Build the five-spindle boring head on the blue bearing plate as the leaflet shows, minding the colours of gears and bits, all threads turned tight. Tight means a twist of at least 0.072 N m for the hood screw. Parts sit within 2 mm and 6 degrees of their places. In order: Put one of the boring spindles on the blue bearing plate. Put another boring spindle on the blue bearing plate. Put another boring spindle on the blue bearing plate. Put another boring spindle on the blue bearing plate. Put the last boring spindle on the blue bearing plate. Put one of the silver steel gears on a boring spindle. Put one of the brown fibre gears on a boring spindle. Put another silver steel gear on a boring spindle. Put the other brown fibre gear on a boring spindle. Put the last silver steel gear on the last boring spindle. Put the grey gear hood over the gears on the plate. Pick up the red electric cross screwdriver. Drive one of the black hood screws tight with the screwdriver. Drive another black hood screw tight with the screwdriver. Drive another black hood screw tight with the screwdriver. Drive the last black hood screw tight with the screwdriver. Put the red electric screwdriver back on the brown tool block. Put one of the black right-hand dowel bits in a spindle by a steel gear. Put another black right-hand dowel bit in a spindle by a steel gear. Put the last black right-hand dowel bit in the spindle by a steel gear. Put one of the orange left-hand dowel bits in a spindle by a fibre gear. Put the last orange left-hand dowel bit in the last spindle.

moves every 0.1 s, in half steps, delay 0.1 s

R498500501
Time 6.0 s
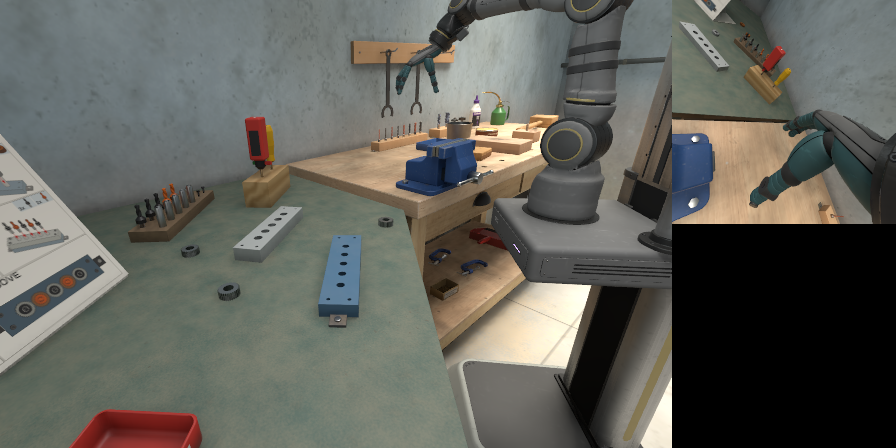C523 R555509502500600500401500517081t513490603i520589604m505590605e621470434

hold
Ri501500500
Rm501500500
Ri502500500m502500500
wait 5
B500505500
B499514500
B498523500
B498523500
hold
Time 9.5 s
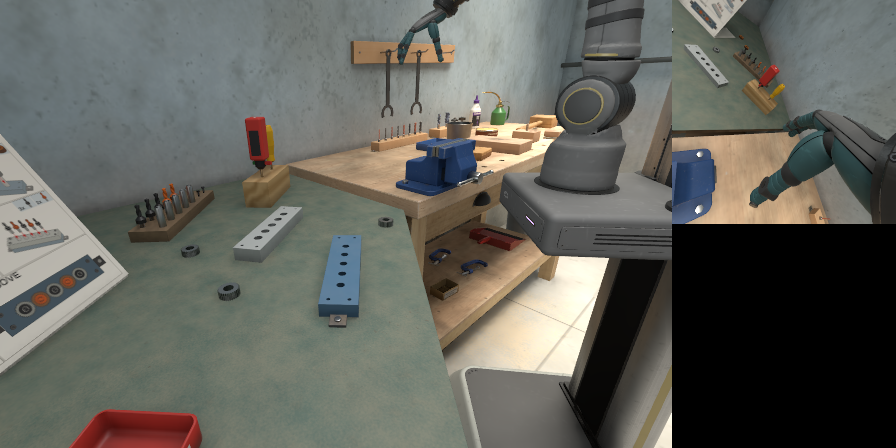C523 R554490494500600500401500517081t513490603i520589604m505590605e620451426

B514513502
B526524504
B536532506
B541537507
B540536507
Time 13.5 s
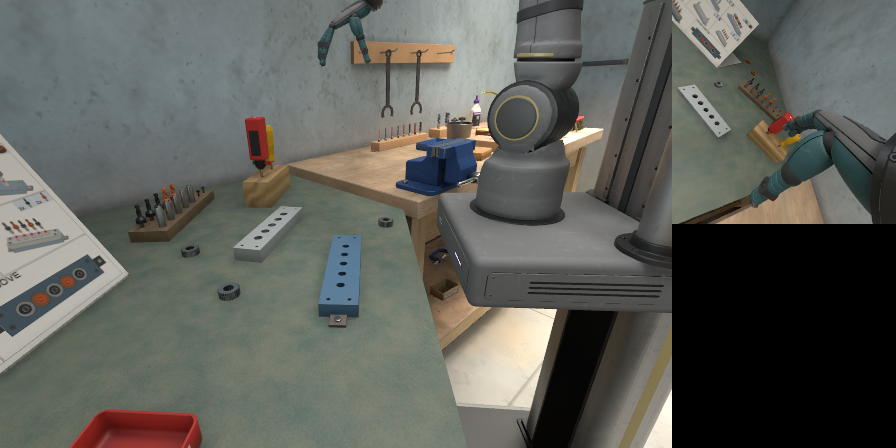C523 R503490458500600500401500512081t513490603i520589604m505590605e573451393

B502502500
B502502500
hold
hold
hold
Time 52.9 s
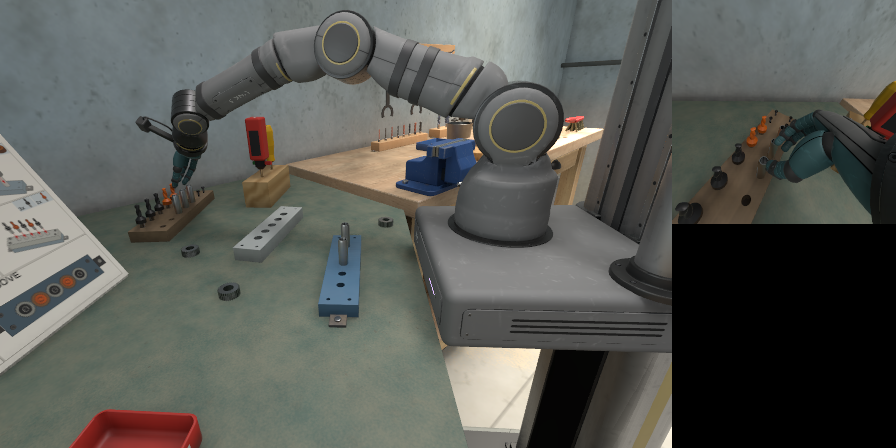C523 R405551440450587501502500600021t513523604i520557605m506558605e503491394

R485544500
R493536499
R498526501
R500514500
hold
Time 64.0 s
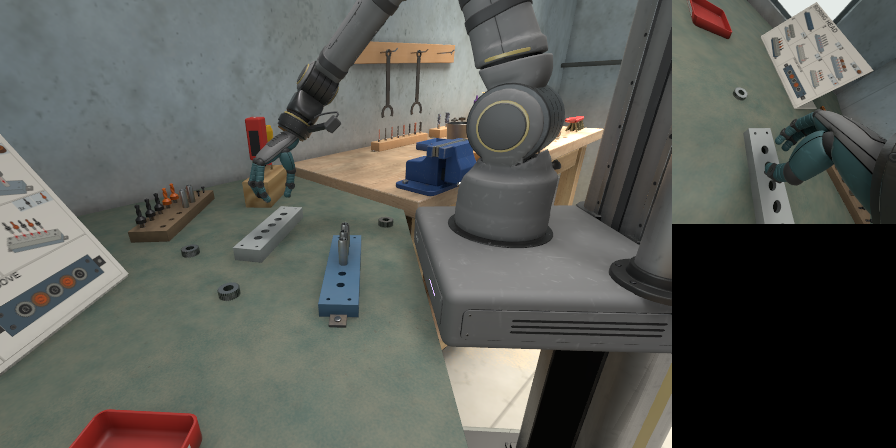C523 R465549405499600501410500456028t513519604i520559605m505560606e542455386

R377496581539498521500
R378496582539498521500
R378496582539498521500
R376496583539498521500
R376498583539498521500
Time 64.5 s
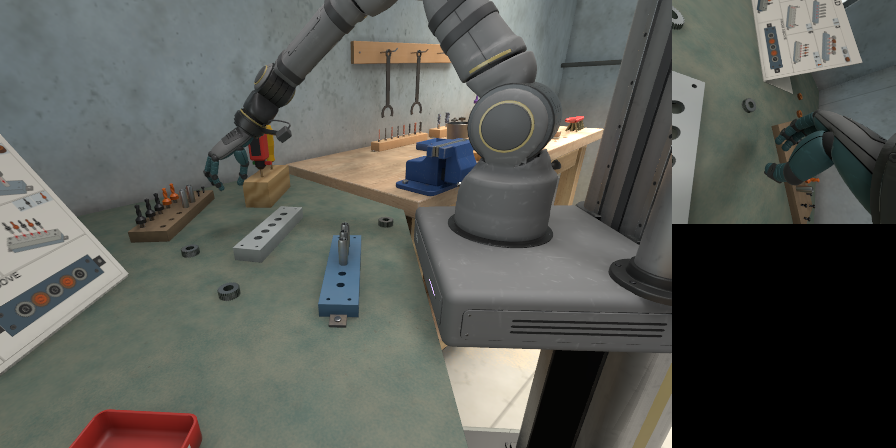C523 R440548422486596526411500454028t513519604i520559605m505560606e529463394

R377498581540498523500
R380498582540498523500
R386498579539498521500
R399506570535498518500
R415512556530498516500
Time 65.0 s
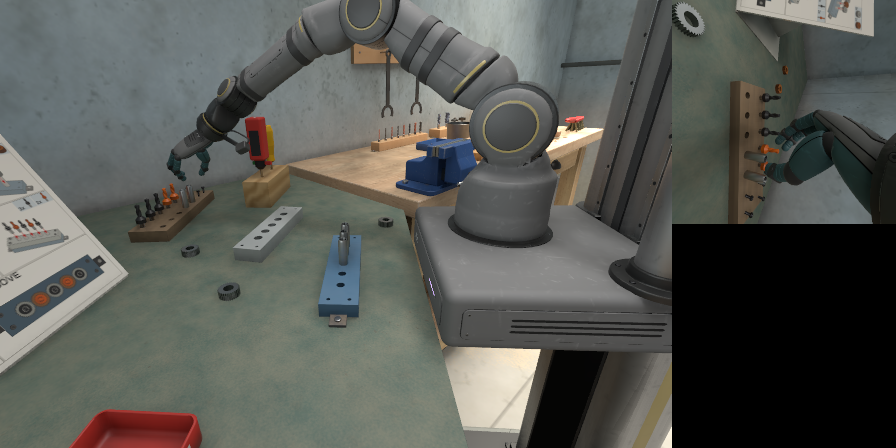C523 R413546441472581551412500453028t513519604i520559605m505560606e514478399

R444520538520498511500
R469520524
R487516512
hold
hold
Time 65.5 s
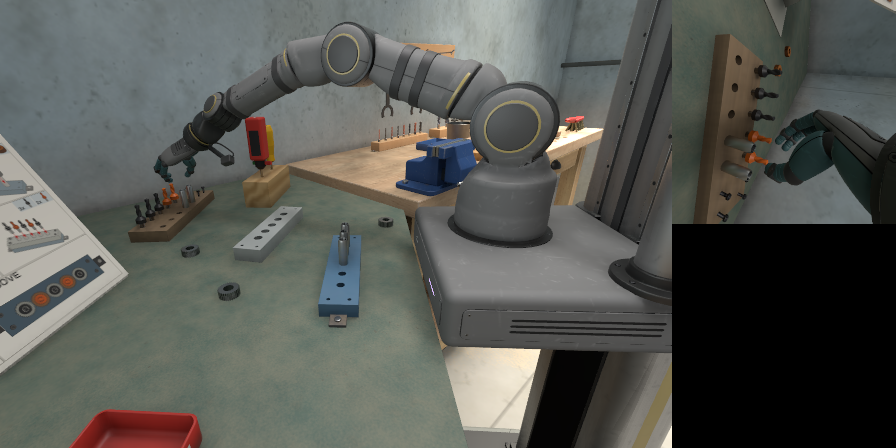C523 R401550449466571561412500452028t513519604i520559605m505560606e506492401

R500500500
hold
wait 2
R501510502i500499499m500499499
R501522502t501506499i500496499m500496499
R503542503t500501500i500498500m500498500
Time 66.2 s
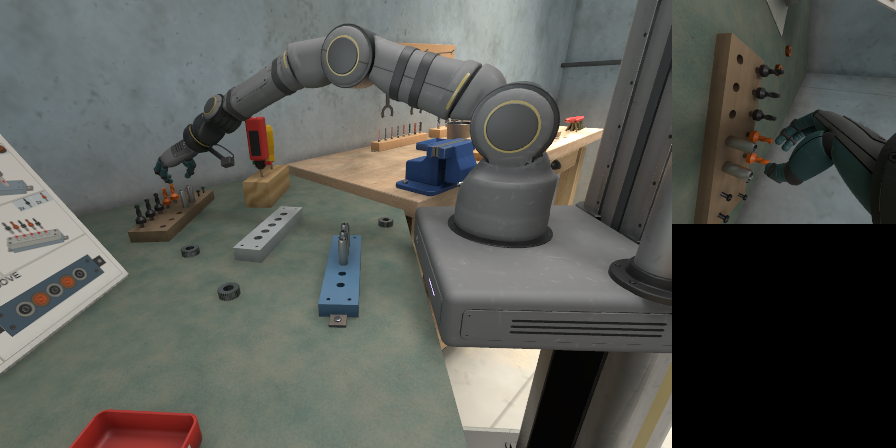C523 R401551450466571562412500452027t513519604i520558605m505559605e506493402

R503552503t500504500i500499500m500498500
R503552503t501511497i500495499m500495498
R501538502t500501500i500499500m500499500
R500522500t500497501i500502501m500501501
hold
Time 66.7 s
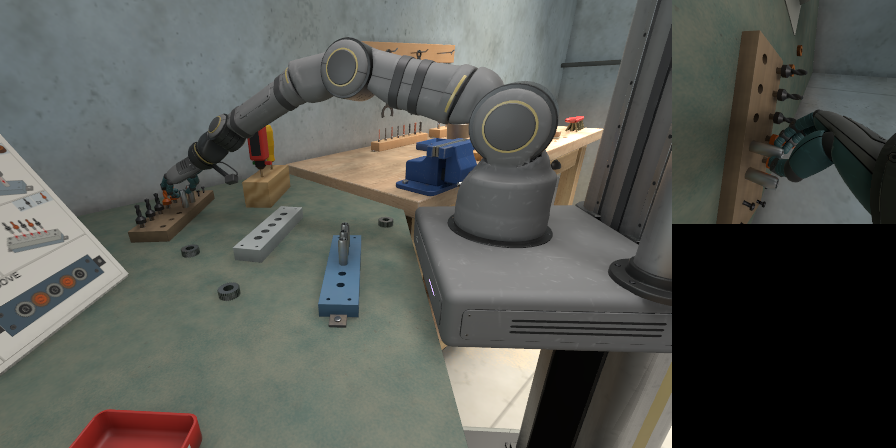C523 R401560450466571562412500452014t513527603i520554604m505554604e505497404

hold
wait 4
R502498499
hold
hold
hold
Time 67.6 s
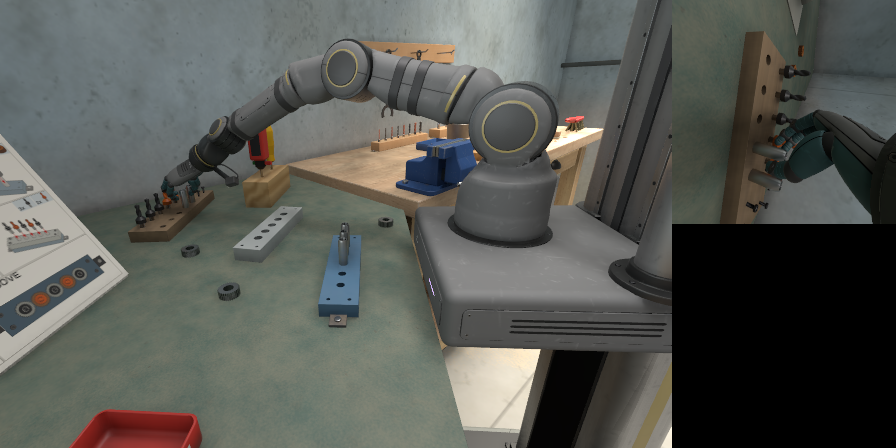C523 R401561450466571562412500452023t513522604i520557606m505557605e506498405

Rt500503500i500496500m500497500
Rt500505500i500494500m500495500
Rt500505500i500494500m500494500
Rt500505500i500494500m500494500
Rt500504500i500494500m500494500
Rt500500499i500498499m500498499
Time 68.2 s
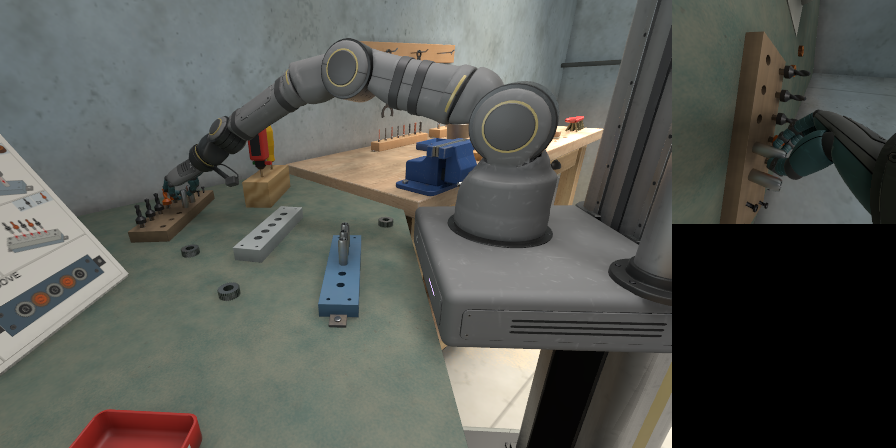C523 R401561450466571562412500452013t513526605i520552606m505551606e506498405

Rt500505498i500497498m500498498
Rt501509497i499496498m500498498
hold
Rt500507498
hold
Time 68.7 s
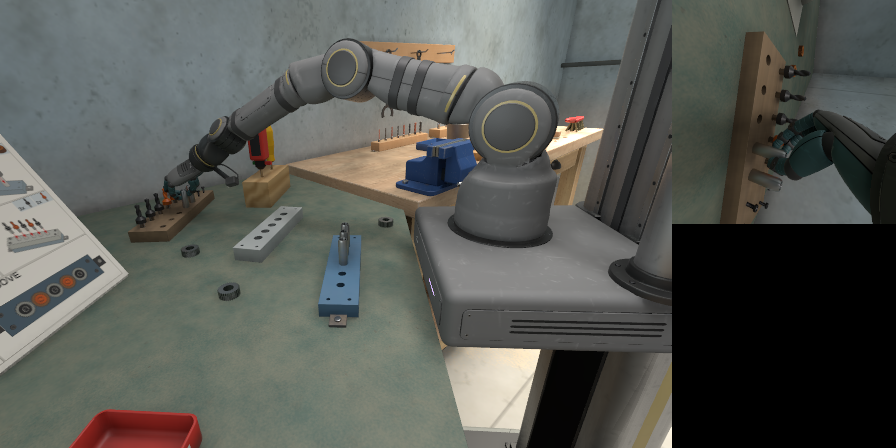C523 R401561450466571562412500452011t513527604i520551605m505549605e506498405

hold
R500496500
R500492500
R500486500
R500480500
R501476502
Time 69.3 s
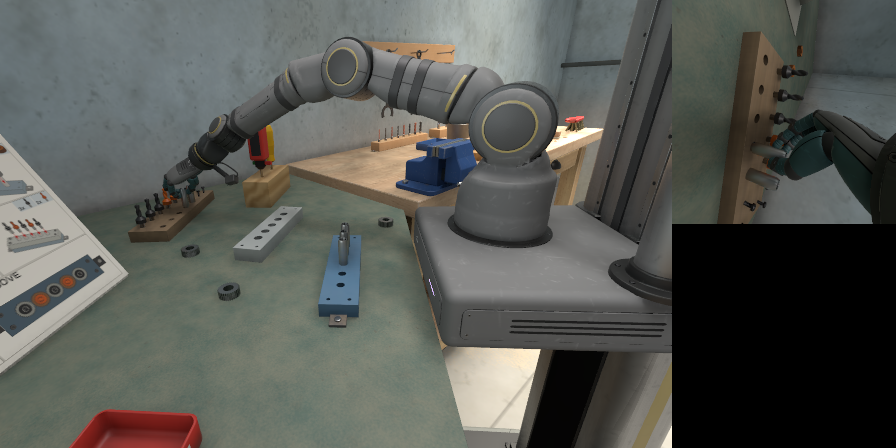C523 R401560450466571562412500452011t513527604i520551606m505549605e506497404

R503472501
R503468501
R503468497
R510476483500504500500
R523488462500508500500
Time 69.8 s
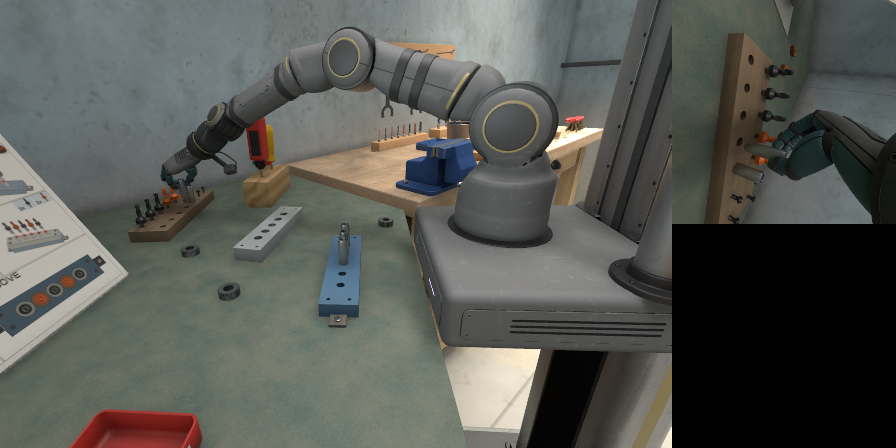C523 R402554450466571562412500452010t513527604i520551605m505550605e506494403

R542494435500516500500
R557498412500520500500
R571498393500526500500
R580500385500528500500e528418404
R588498382499532498500e530426395
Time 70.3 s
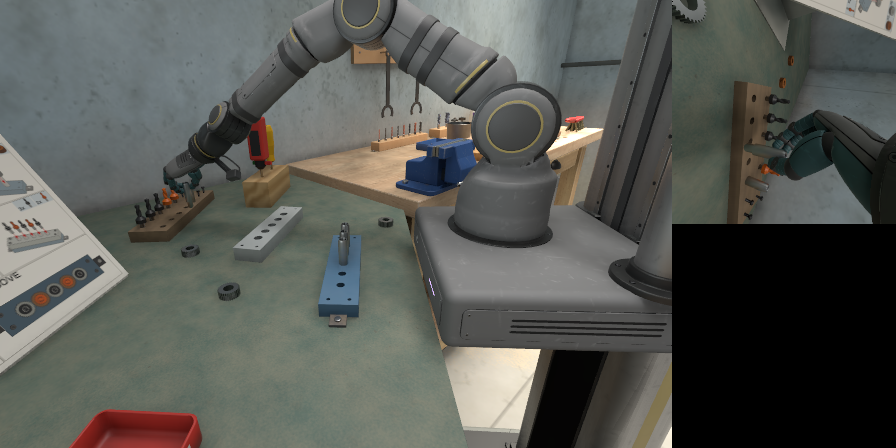C523 R411553435473571565408500462010t513527604i520550606m505550605e511478395

R591498385499534498500
R594498388501536497500
R598500391501536497500
R600500392501534497500
R604502395499528498500
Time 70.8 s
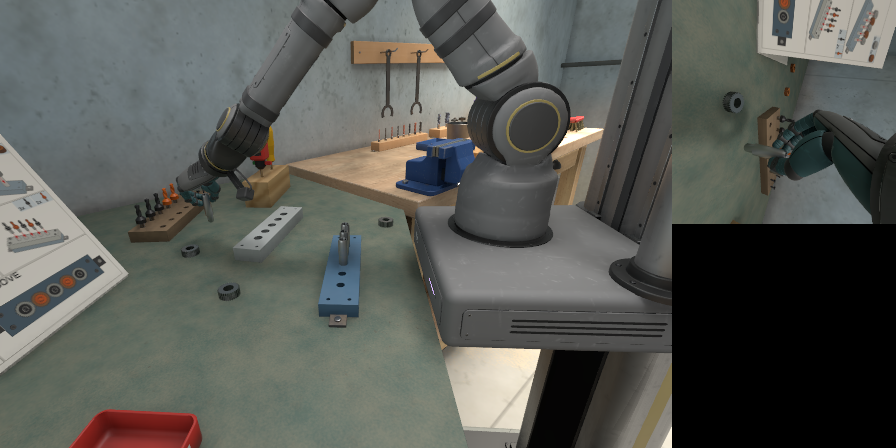C523 R433552408491571570401499488010t513527604i520550606m505550605e519465374

R607500398499526498500
R611500402499524498500
R616500409501524497500
R619500416501526497500
R624498423499528498500
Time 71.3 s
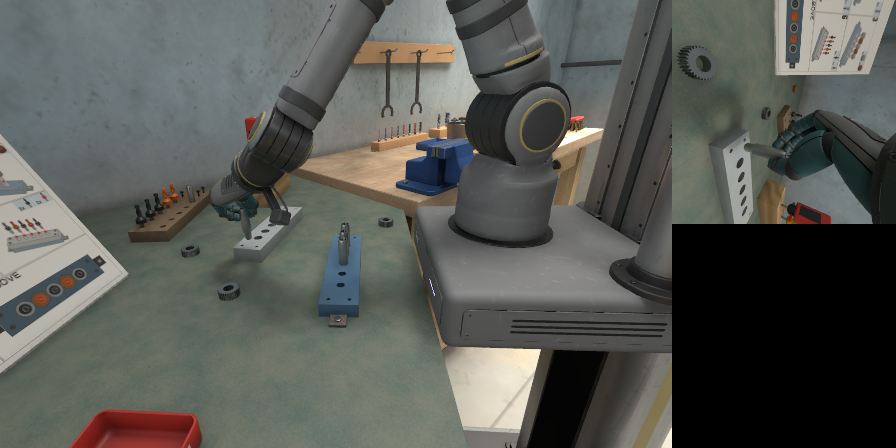C523 R458552386504571571400500506010t513527604i520550606m505550605e530458366

R627498431500530500500
R627498435500528500500
R624502438501528497500t501506499
R608506447499526498500
R588512457499522498500
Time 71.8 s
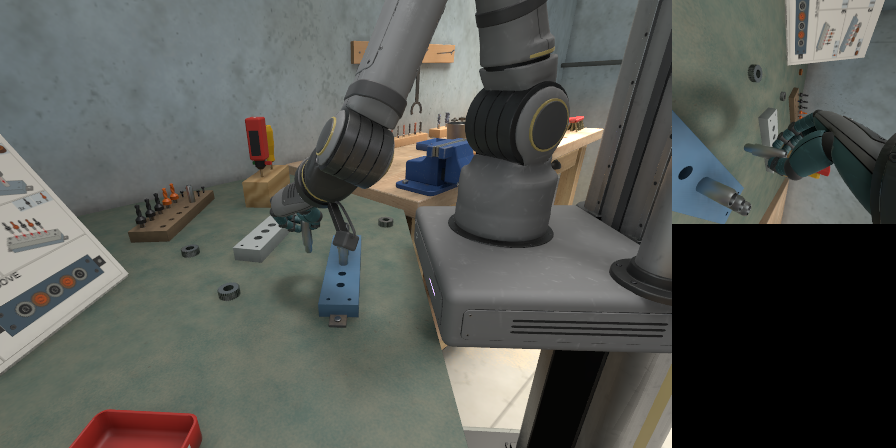C523 R486552371518571568404499527011t513527604i520550605m505550605e540454363

R558518472499516498500
R534520482
R514516492
hold
hold
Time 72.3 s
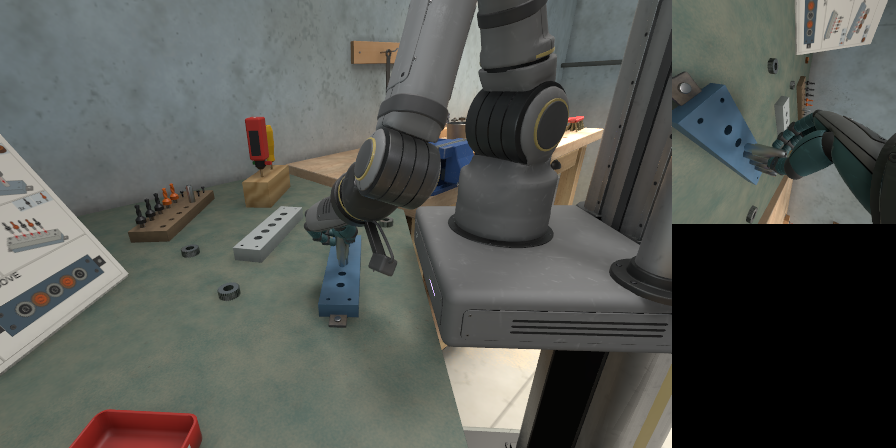C523 R497555365525571566406500535011t513527604i520550605m505550605e540455360

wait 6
R496500502
hold
hold
R499500503
hold
hold
R500502489
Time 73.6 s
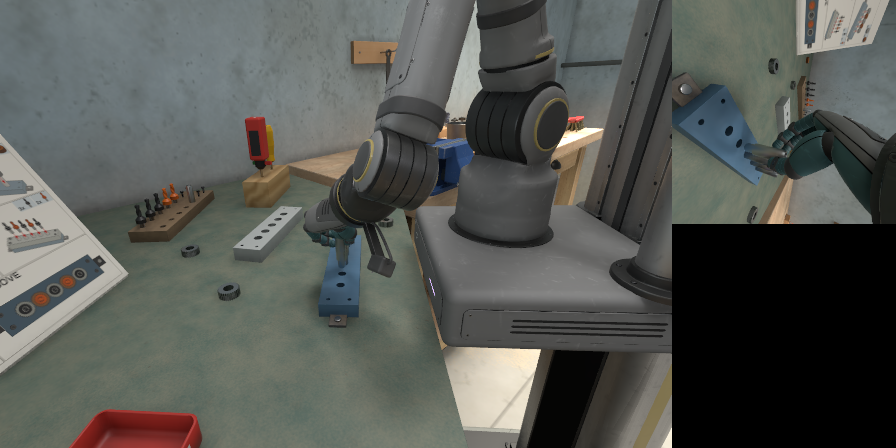C523 R497556365525571566406500535011t513527604i520550605m505550605e539455359

R502504480
R502504480
R501504491
R498506505
R496508512
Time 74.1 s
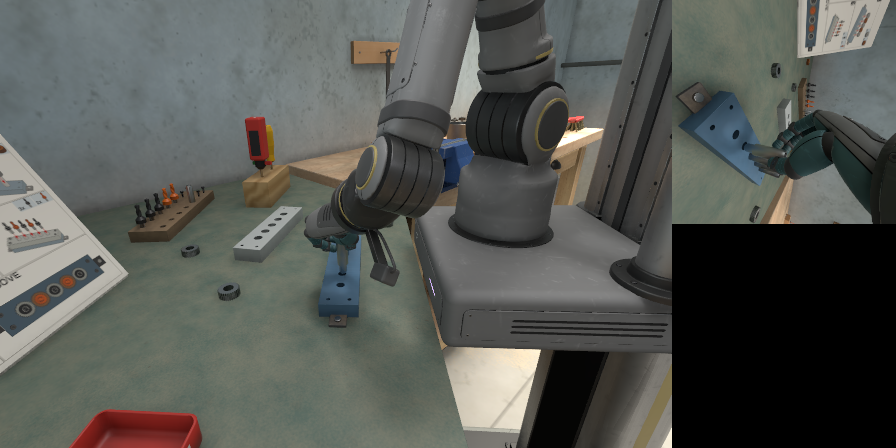C523 R497557362525571566406500535011t513527604i520550605m505550605e538456358

R497508514
R497508514
R497508510
R498508505
R500508500
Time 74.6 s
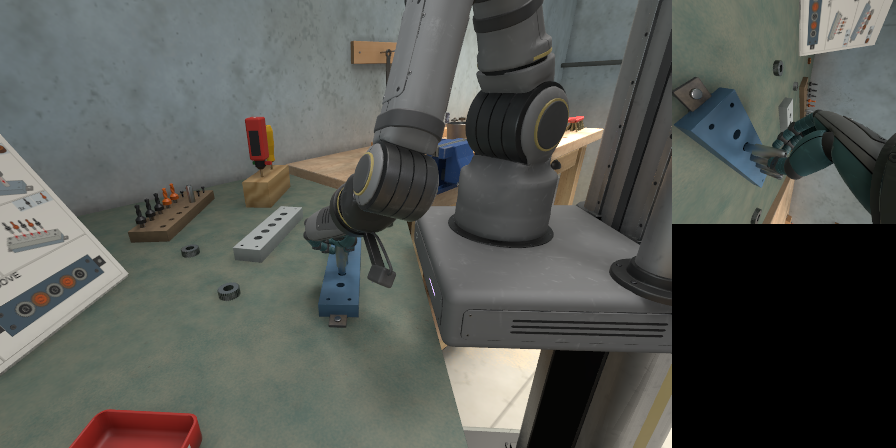C523 R496559365525571566406500535011t513527604i520550605m505550605e537456358

R499506498
R500504500
hold
hold
hold
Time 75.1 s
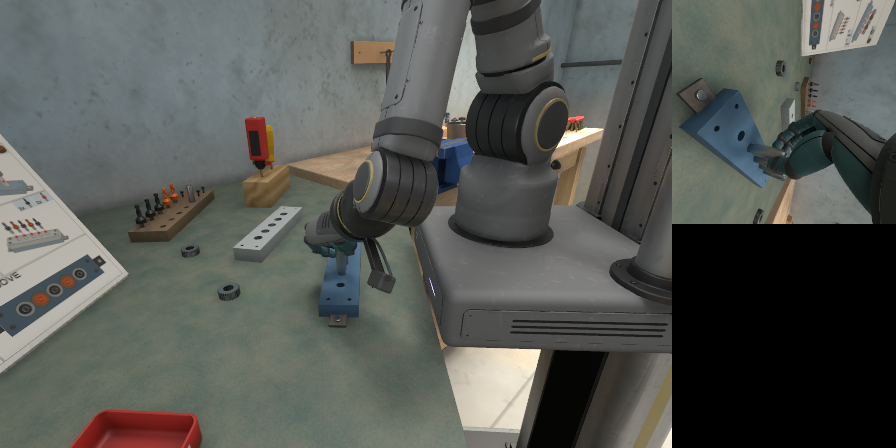C523 R497560364525571566406500535011t513527604i520550605m505550605e536457357

R501504502
R502508504
R502512504
R502510504t501507498m500498500
R502508504
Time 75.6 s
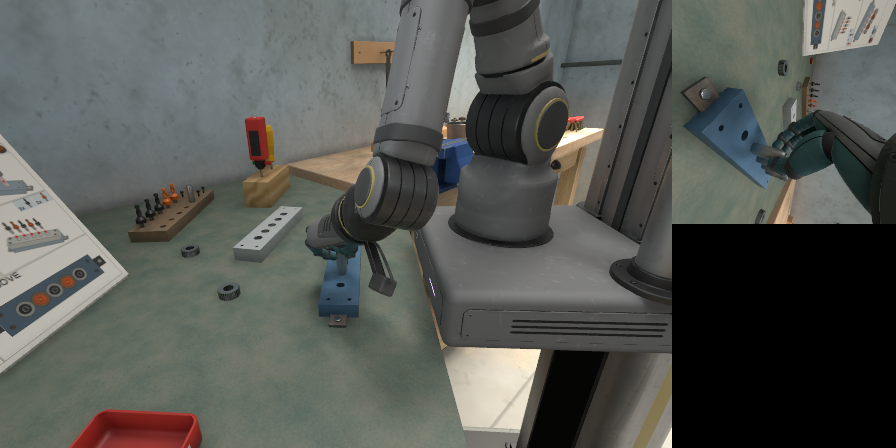C523 R497561365525571566406500535011t513527604i520550605m505550605e535458357

hold
R499500503
hold
hold
Rt501503499i500498499m500499499
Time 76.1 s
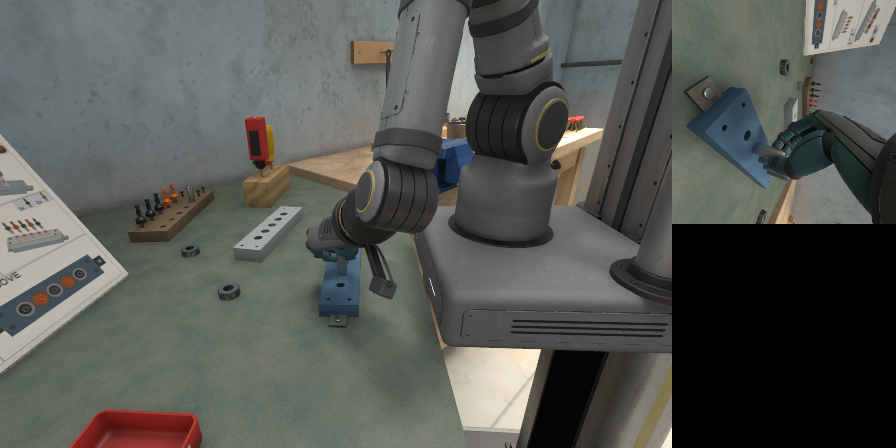C523 R497562365525571566406500535010t513527604i520551606m505550606e534458356

Rt500501500i500500501m500499500
Rt500499500i500501500m500501500
Rt500498500i500502500m500502500
Rt500498500i500502499m500503500
Rt500497500i500503500m500503500
Rt500493500i500507500m500508500
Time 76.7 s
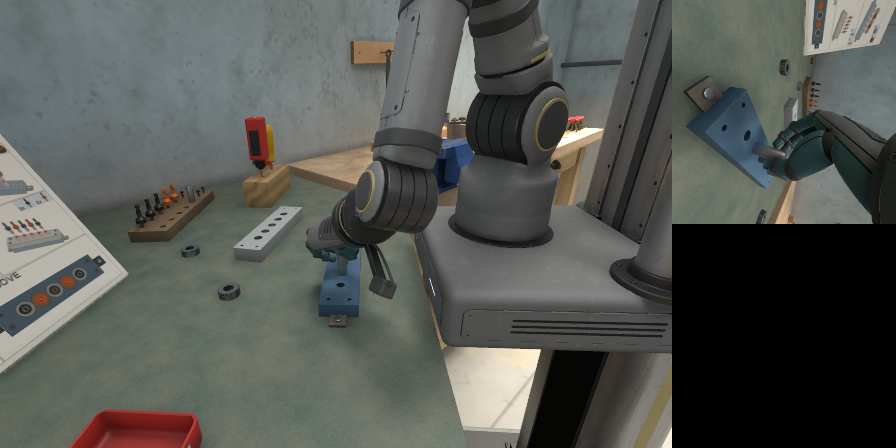C523 R497562365525571566406500535016t513525604i520553605m505552606e534458356

Rt500495500
hold
hold
Rm500500499
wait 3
R499488503
R499474503
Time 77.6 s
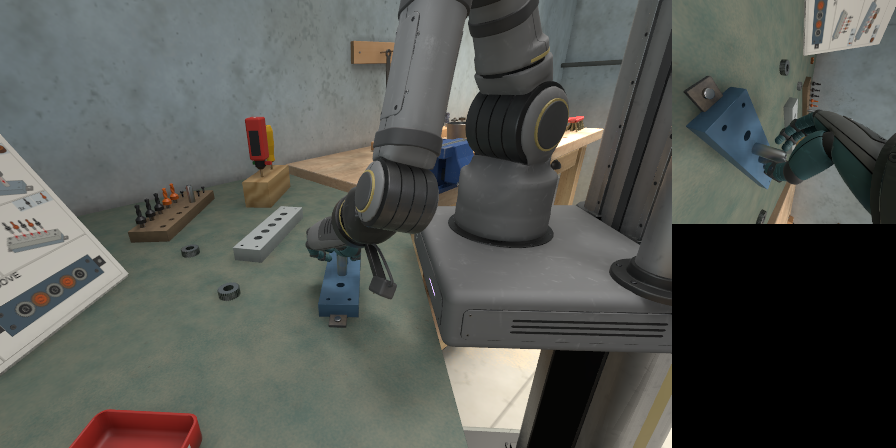C523 R497562365525571566406500535028t513519604i520560606m505559605e534458356

R494446507
R485426515500498500500
R459422543500490500500
R430436572500480500500
R405462595500474500500
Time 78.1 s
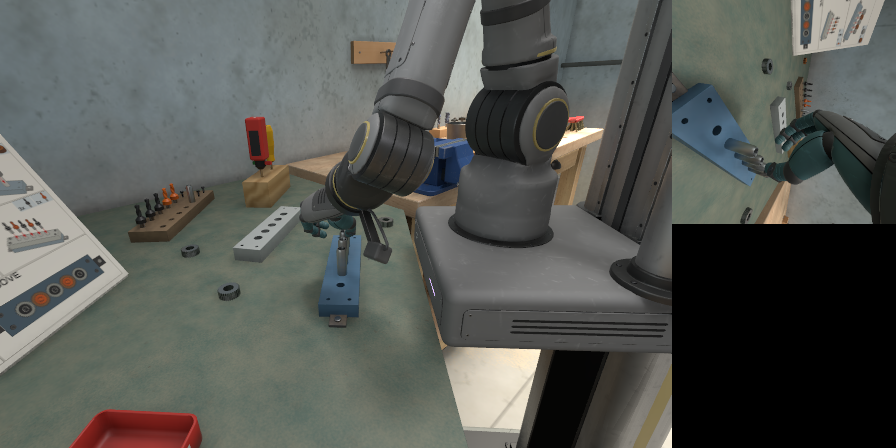C523 R494551367524571566406500533028t513519604i520560606m505559605e544453362

R394484606500472500500
R391496609501470502500
R390500612501470502500
R390500612501470502500
R390502612500470500500
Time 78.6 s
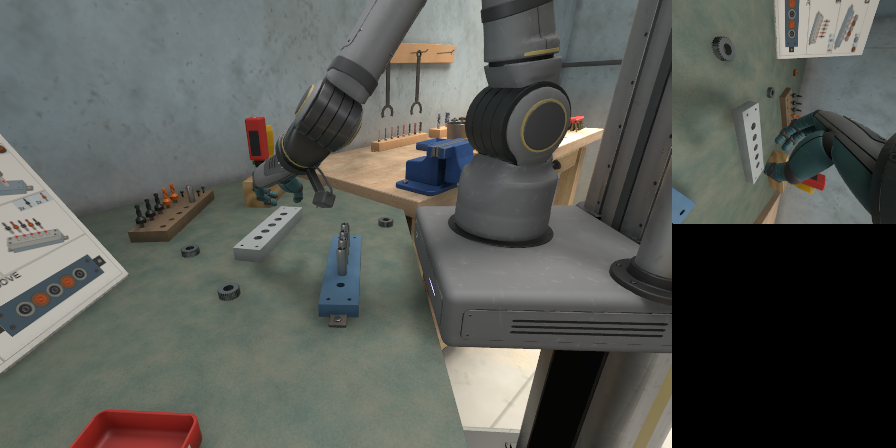C523 R472546390510571570401500513028t513519604i520560606m505559605e545453369

R390502612500470500500
R390502612500470500500
R388500613499470503500
R388500613499468503500
R390502612499468503500
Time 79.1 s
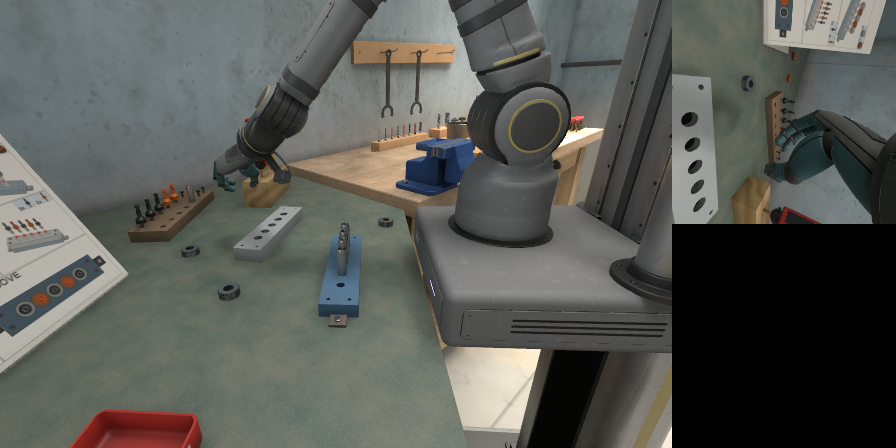C523 R447546414495571571400501492028t513519604i520560606m505559605e532457374

R390502612500470500500
R390502612500470500500
R388502611500470500500
R390502612499470503500
R393502609499472503500
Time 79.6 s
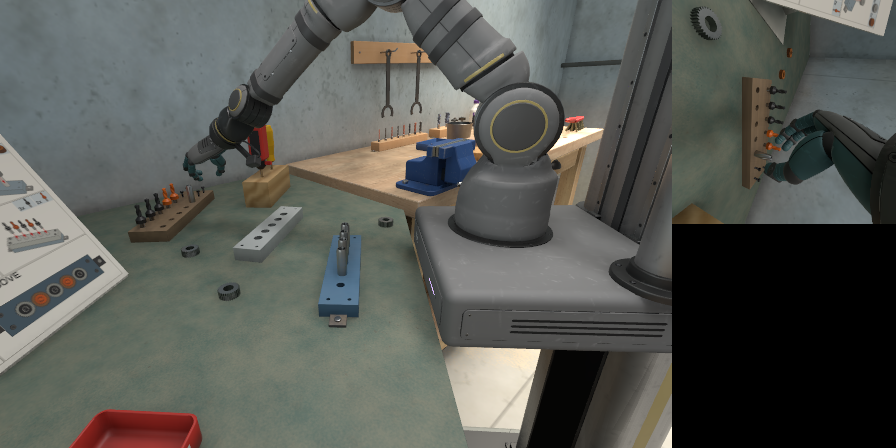C523 R422546439479571568405501469028t513519604i520560606m505559605e518469391

R407506599499474503500e450630579
R423514581499478503500
R448522554499484503500
R469524530
R486518512
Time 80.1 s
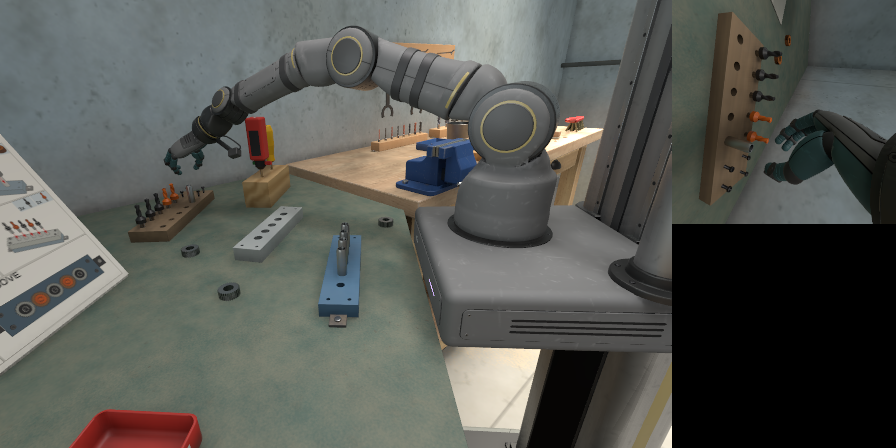C523 R404547458468571563411501454028t513519604i520560606m505559605e507496406

hold
hold
hold
hold
hold
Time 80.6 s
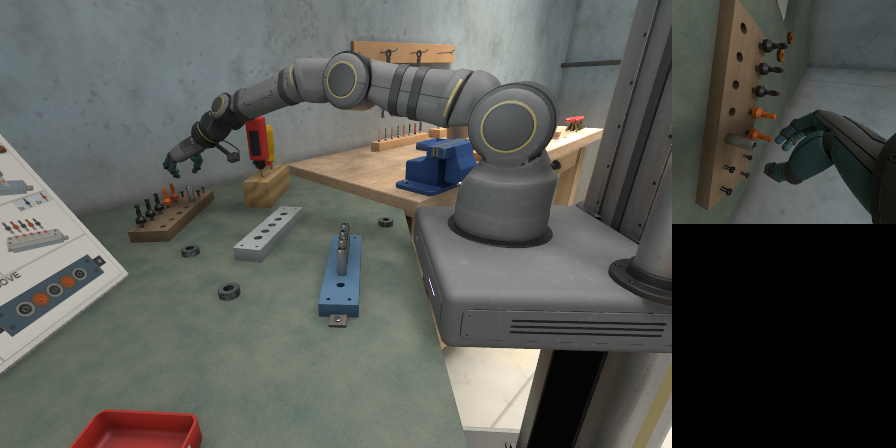C523 R401550460466571562412500452028t513519604i520560606m505559605e506502407

hold
hold
hold
R501500497
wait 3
R502510499t500502500i500498500m500498500
R502522499t500504499i500497499m500499500
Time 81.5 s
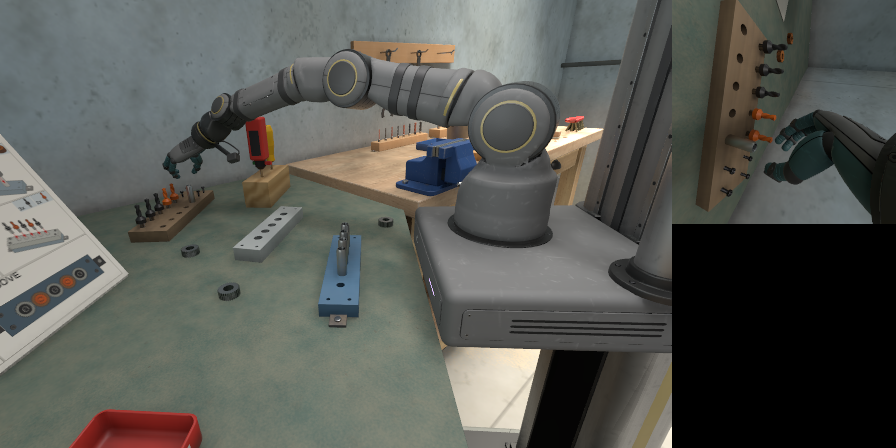C523 R401550460466571562412500452028t513519604i520560606m505559605e506501407

R504542500t500502500i500498500m500499500
R504552500t500504499i500497499m500499499
R504552498t500509498i499495499m500496499
R502540499t500501500i500499500m500499500
R500522500t500497501i500502501
